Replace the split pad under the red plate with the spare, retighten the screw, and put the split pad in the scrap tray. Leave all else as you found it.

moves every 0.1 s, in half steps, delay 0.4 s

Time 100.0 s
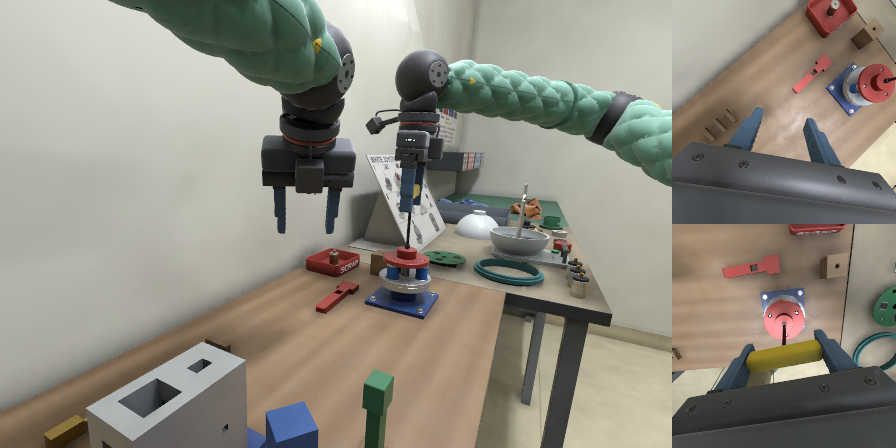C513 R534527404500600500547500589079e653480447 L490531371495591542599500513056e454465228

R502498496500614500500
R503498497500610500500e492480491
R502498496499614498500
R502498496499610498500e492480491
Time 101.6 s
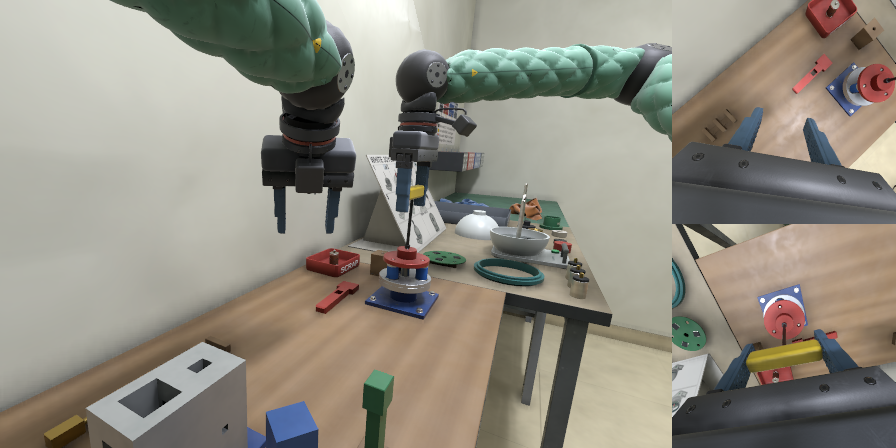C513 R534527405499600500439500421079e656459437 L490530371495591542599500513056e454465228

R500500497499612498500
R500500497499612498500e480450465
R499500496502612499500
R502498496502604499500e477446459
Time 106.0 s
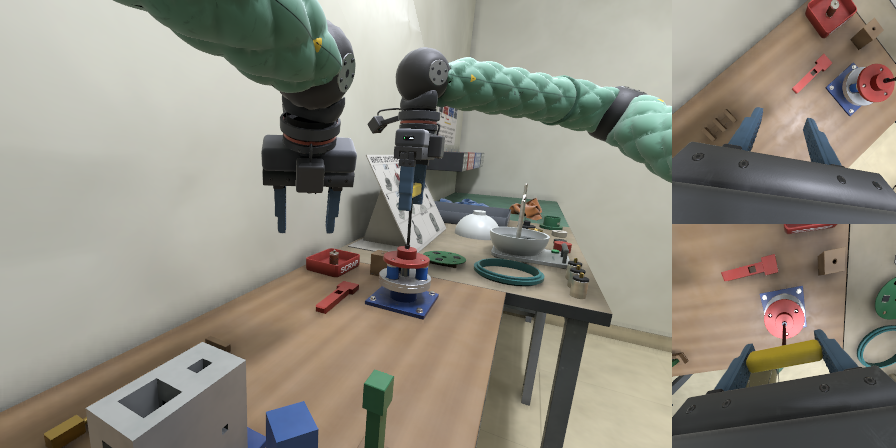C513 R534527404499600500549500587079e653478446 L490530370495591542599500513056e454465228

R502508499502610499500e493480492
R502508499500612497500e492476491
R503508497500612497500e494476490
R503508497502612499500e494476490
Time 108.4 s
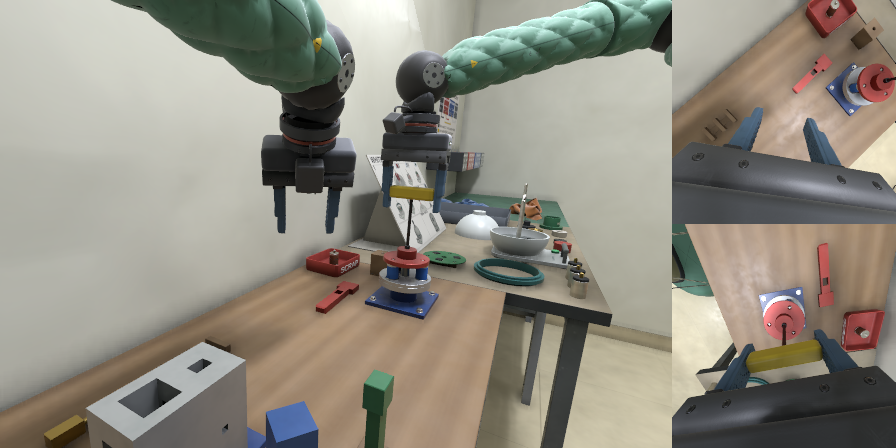C513 R534528404499600500415499553079e655437421 L490530370495591542599500513056e454465228

R503490497500414500500e495550549
R502496499500394500500e494562558
R500498497500392500500
R500498497500392500500
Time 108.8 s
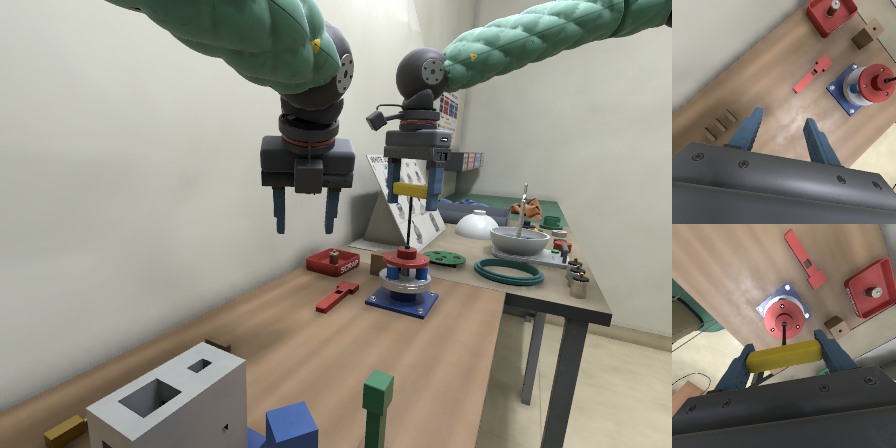C513 R534526404499600500437500578079e654430414 L489531371495591542599500513056e454465228

R502496496500390500500e490556546
R502496496500394500500
R500498497500400500500e487532525
R500498497501398502500
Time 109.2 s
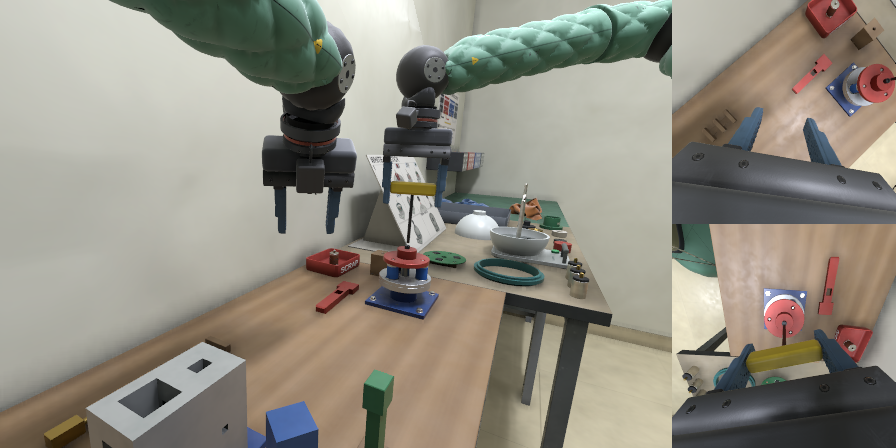C513 R534526405500600500401500511079e656441424 L490531371495591542599500513056e454465228

R500496497500394500500
R500496497500392500500
R502498499498392501500e487540527
R502498499498392501500
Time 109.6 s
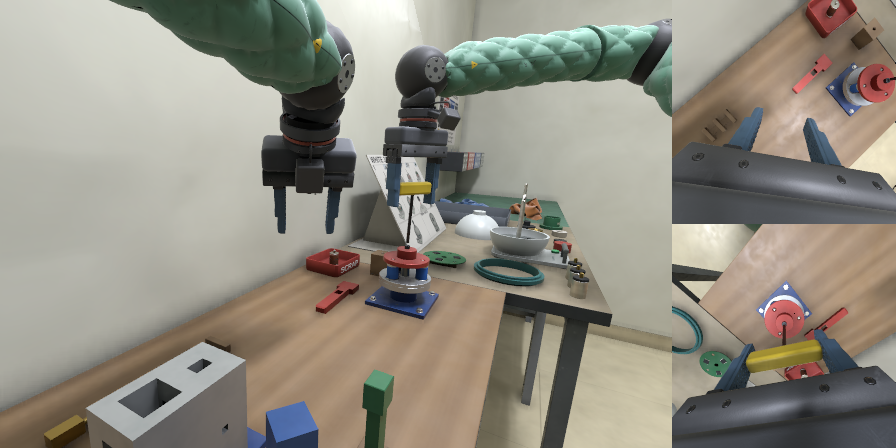C513 R534526405500600500422500438079e656450431 L490531371495591542599500513056e454465228

R500498497500390500500e483538523
R500498497500390500500
R500498497500392500500e484532519
R500496497500392500500
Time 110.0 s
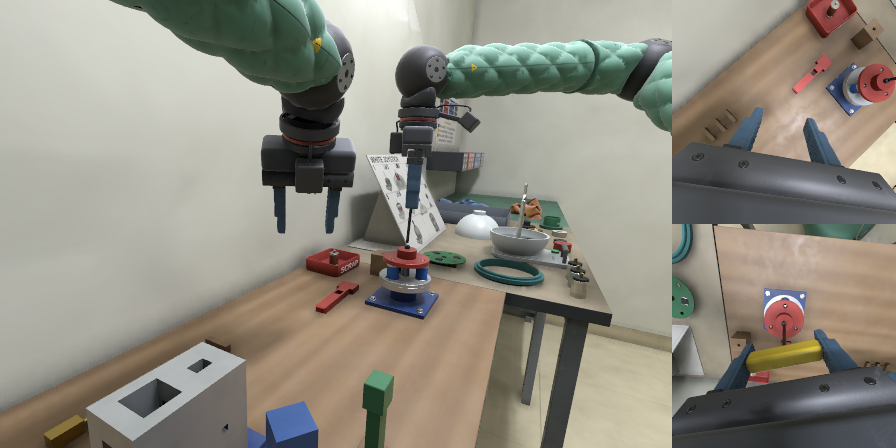C513 R534526405500600499490499400079e656457436 L490530371495591542599500513056e454465228

R502496496500390500500e485528516
R502496496500390500500
R500498497500390500500e485528516
R500498497500392500500
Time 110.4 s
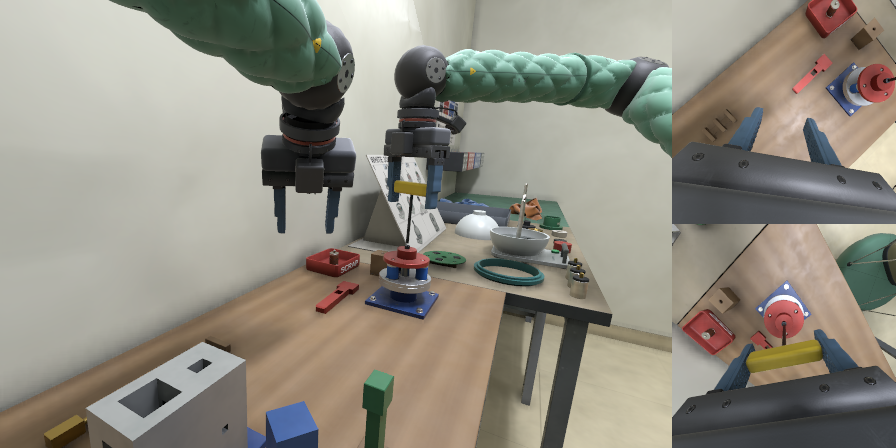C513 R534526405500600499566499425079e655465440 L490530371495591542599500513056e454465228

R500498497500394500500e488526513
R500496497500392500500
R502496496500390500500e486524512
R500496494500392500500
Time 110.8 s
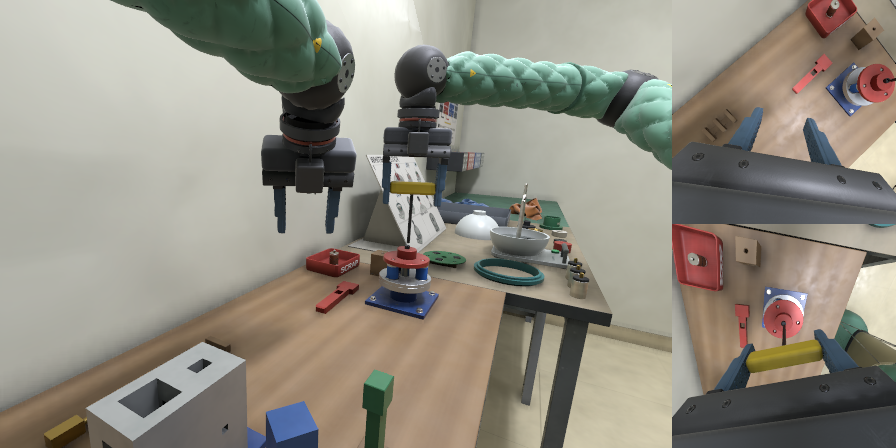C513 R534526405501600500600499497079e654470443 L490530371495591542599500513056e454465228

R502498496500392500500e488522510
R500498497500426500500
R500498497500470500500
R500496497
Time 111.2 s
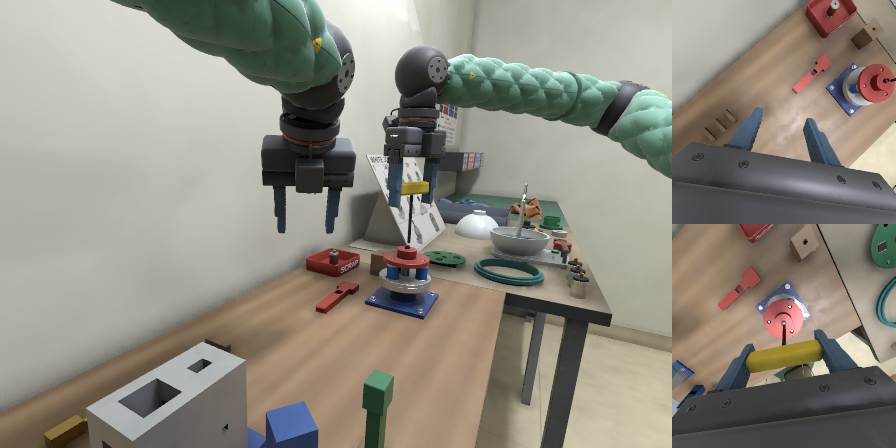C513 R534526404500600500572500570079e653475445 L490530371495591542599500513056e454465228

hold
R500496497501500502500
R500504497
R502512499500502500500
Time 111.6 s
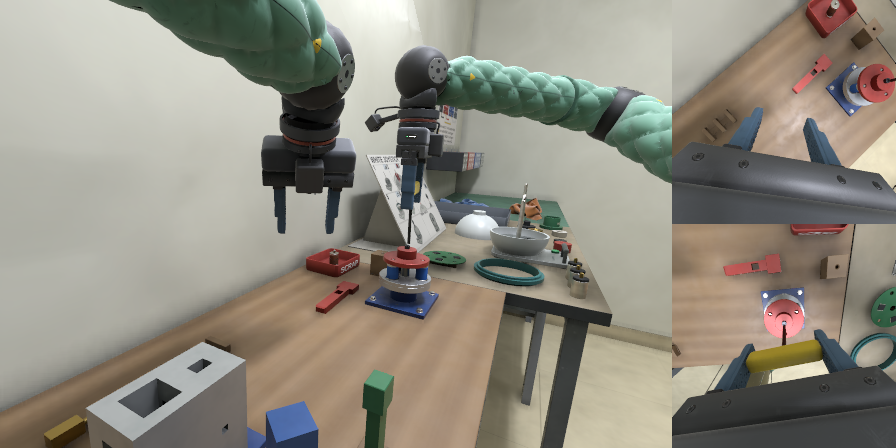C513 R534526404500600500536500593079e653478446 L490530371495591542599500513056e454465228

R502510499500536500500
R503504497500580500500e493494498
R502500496499604498500
R502500496499610498500e492482494
R502500496499610498500
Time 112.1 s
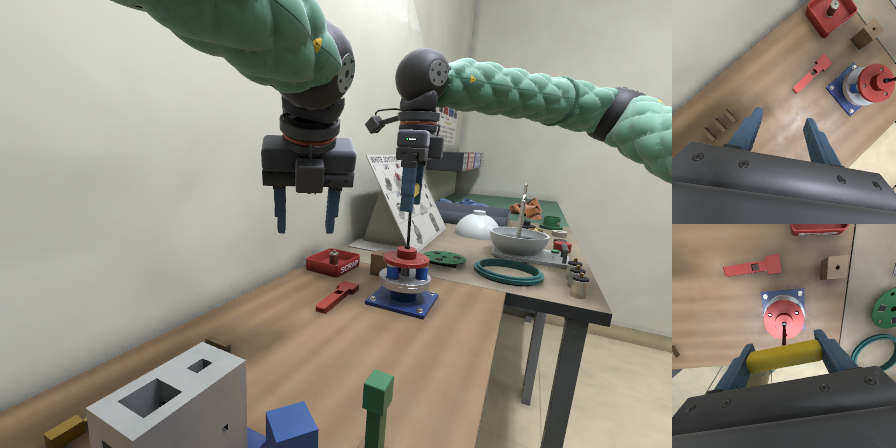C513 R534527405499600501536500593079e653478446 L490530371495591542599500513056e454465228

R502500496499610498500e493482492
R502500496499612498500
R502500496500610500500e493480492
R502500496500612500500
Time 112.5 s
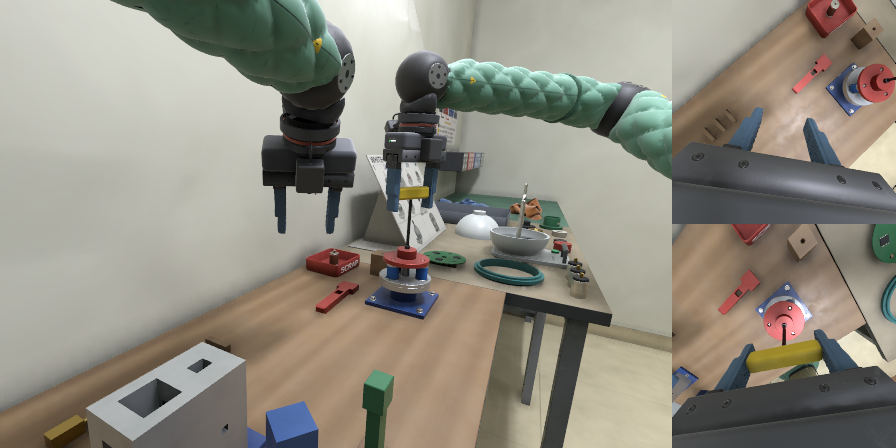C513 R534528405499600501587500549079e654475445 L490530371495591542599500513056e454465228

R502500496498614501500e495478491
R502500496498612501500
R502500496500612500500e492476488
R500500497500610500500
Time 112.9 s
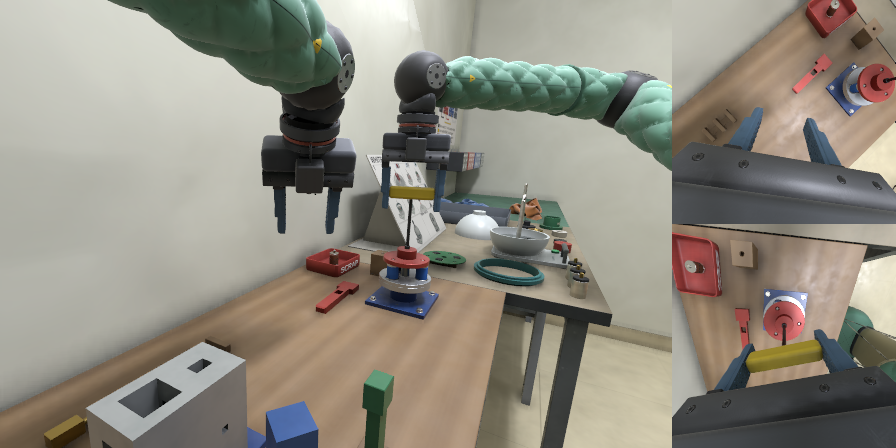C513 R534528405500600501596500471079e654470443 L490530371495591542599500513056e454465228

R500500497500610500500e493472485
R500500497500610500500
R502500496500610500500e491468484
R502500496500610500500
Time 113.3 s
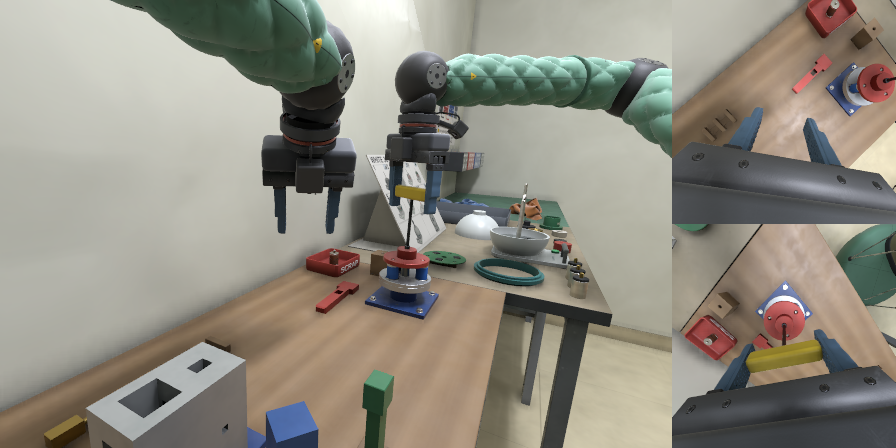C513 R534528405500600500543500410079e655464440 L490531371495591542599500513056e454465228

R500500497500608500500e490464479
R500500497502608499500
R500500497502610499500e486458472
R500500497502610499500
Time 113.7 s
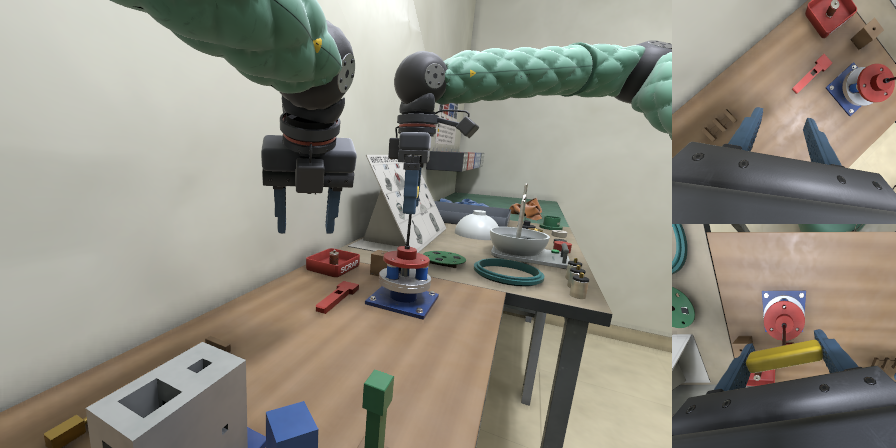C513 R534528405500600499462500407079e656458436 L490530371495591542599500513056e454465228

R500500497500612500500e484452466
R502500496502610499500
R502500496502612499500e479444457
R502500496502612499500
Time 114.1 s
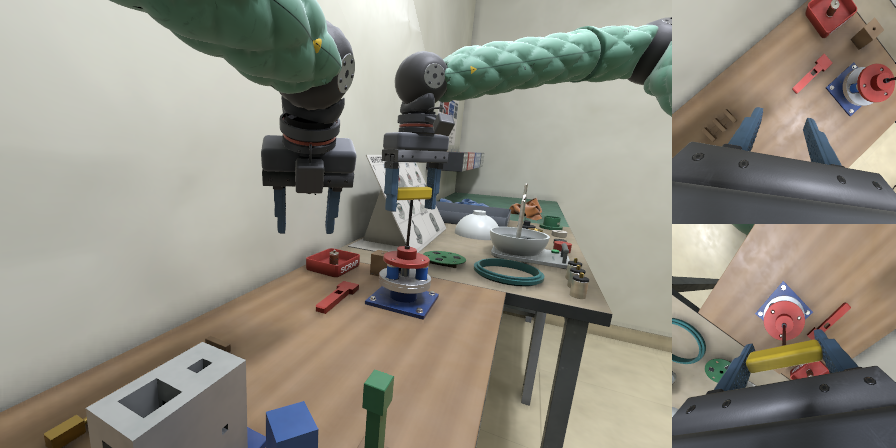C513 R534528404500600499407500463079e656449430 L490530371495591542599500513056e454465228

R502500499502610499500e471440448
R502500499502576499500
R503500497502532499500
hold
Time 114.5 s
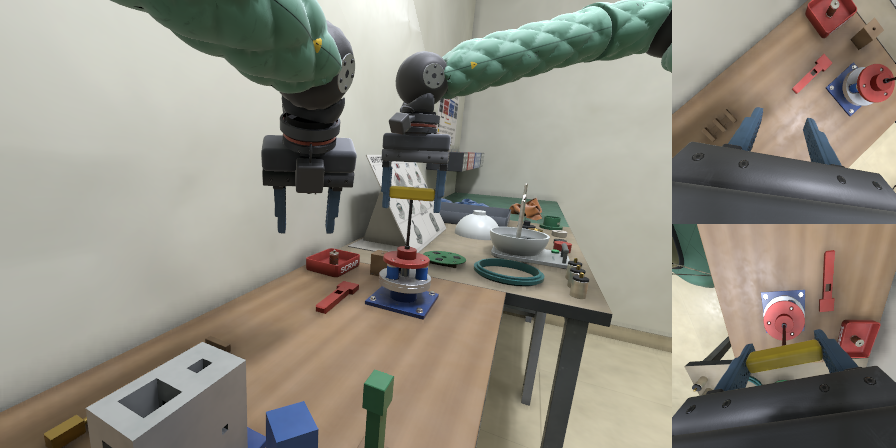C513 R534528404499600499409500542079e655438422 L490530371495591542599500513056e454465228

hold
R500490497502494499500
R499480498503482497500
R500480497503452497500
